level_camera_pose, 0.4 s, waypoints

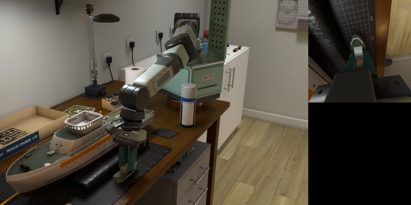R -78 601 996, -10 98 -18, 87 0 -50, 21. Camera 641, 1 36 93, 100 -2 0
R480650499490598482587500450021

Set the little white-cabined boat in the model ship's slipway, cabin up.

R485631508498598481600500493017
